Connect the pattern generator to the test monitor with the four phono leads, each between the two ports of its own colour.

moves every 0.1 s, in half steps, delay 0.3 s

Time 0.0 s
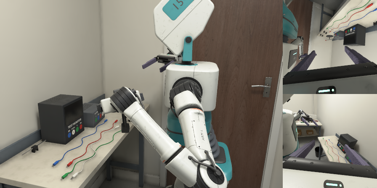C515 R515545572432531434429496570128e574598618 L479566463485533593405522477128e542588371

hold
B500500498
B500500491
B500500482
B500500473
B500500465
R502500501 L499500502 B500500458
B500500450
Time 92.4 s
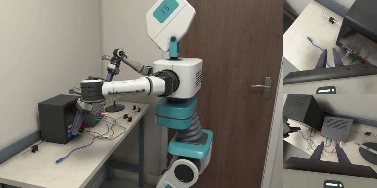C515 R440587604466589470503532595050e518567653 L414622514464591481453500588025e455550454

L488520413497456501500
L488528428497468501500
L491530449
L495524470500496500500e508498486
L498516484
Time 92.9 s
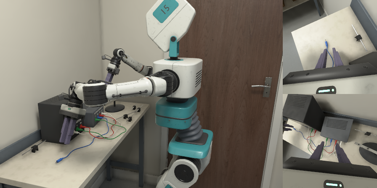C515 R440587604466589470503533595050e518567653 L410623489478591465415500552025e460551446

L498506495
hold
hold
hold
L498516495
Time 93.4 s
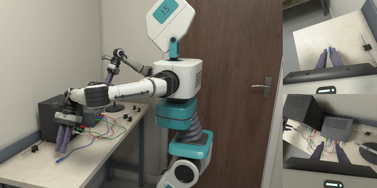C515 R440587604466589470503532595050e518567653 L409629478482591462410500543025e462552443

L497532492500502500500
L497540492
L498538495
L499528497
L500516500
hold
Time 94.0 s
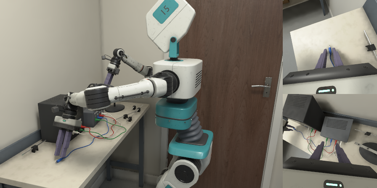C515 R440587604466589470503532595050e518567653 L408635477482591462410500544025e462554443

hold
hold
L499504502500500500476
hold
hold
hold
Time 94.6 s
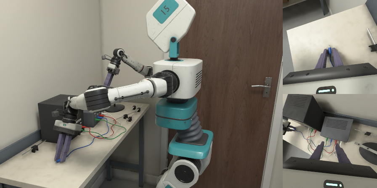C515 R440587604466589470503533595050e518567653 L408638477482591462410500543024e462555444

hold
hold
L500490500
L502468501500502500500
L504434510500512500500
L510406523500530500500
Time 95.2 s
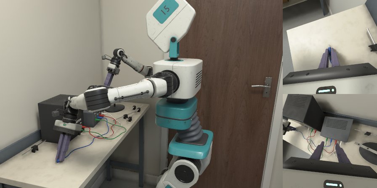C515 R440587604466589470503533595050e518567653 L408638477481590461410500543011e461555444

L514394536500546500500e521464474
L519396544500554500500
L525410560499558497500
L530428575499560497500
L536450588498562499500
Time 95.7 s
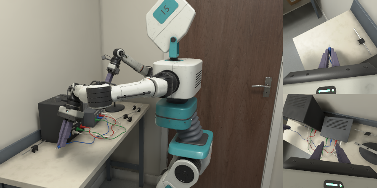C515 R440587604466589470503533595050e518567653 L410620482473590467421499562011e465550439

L538474597500560500500
L536506599500560500500e483492521
L527540593501560498500
L513570574503560499500
L499596551503558499500
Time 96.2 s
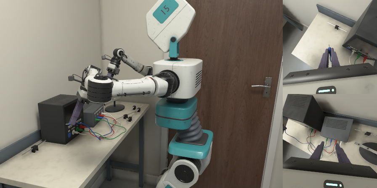C515 R440587604466589470503532595050e518567653 L418602503460590486467500594011e465545440

L488602530502548501500
L482592518502528501500
L478566513500512500500
L477532508e491506511
L481510505e493494508
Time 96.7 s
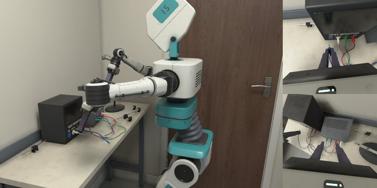C515 R440587604466589470503532595050e518567653 L421621521458591508520500598011e463551442

L486502503
hold
L497498501
hold
hold
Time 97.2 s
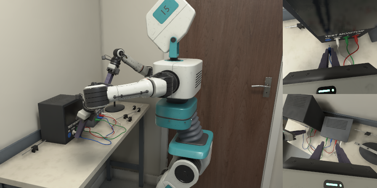C515 R440587604466589470503532595050e518567653 L415631523459591510525500597011e461553445

hold
L493498501502500501500
L486496503502502501500
L483498504
L483500504
L485500505
